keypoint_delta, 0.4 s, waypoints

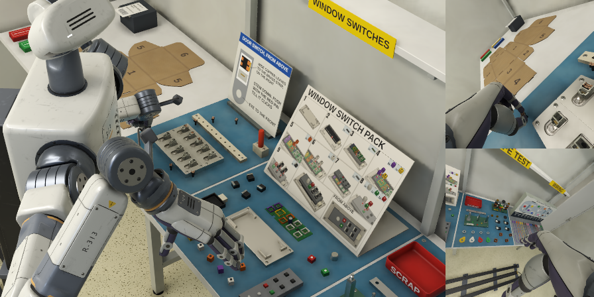R -36 847 782, 0 100 0, 100 0 -5, 96, tips 15 -12 123, 21 106 124, 4 106 125, -13 107 122, -28 104 102. L -250 1364 1779, -2 100 5, 38 6 -92, 0, tips 15 -36 124, 16 -56 126, 7 -43 73, -10 -40 65, -21 -39 59. Base. Camera 1392, 0 63 78, 100 0 0

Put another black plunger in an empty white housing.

R500501500 L526461489500500496505499507t500497499i500501500m500500499r500500498l500500499 B500500500
